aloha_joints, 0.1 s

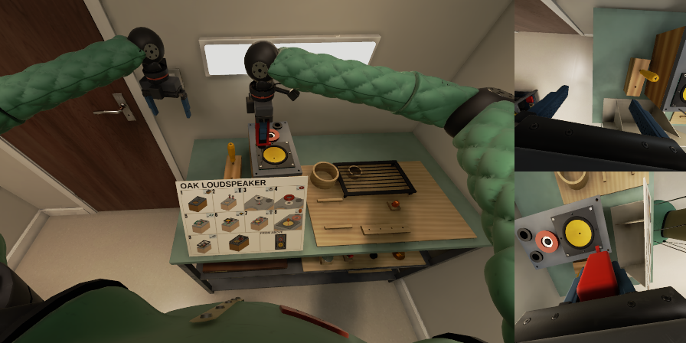R joints 82 24 -81 113 84 -98 -15, 646 65 360, 1 -1 -100, -98 -21 -1, 42. L joints 72 65 -68 113 84 -98 46, 705 392 356, 0 0 -100, 0 -100 0, 110. Torso joints 828. Base. Camera 141 16 781, 62 8 -78, 13 -99 0
[1.251, 1.133, -1.189, 1.968, 1.474, -1.702, 0.802, 1.00, 1.426, 0.420, -1.418, 1.968, 1.464, -1.717, -0.255, 0.38, 0.828, 0.000, 0.000, 0.000]

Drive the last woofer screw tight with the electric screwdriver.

[1.250, 1.132, -1.189, 1.966, 1.474, -1.701, 0.801, 1.00, 1.422, 0.419, -1.420, 1.965, 1.460, -1.714, -0.256, 0.29, 0.828, 0.000, 0.000, 0.000]
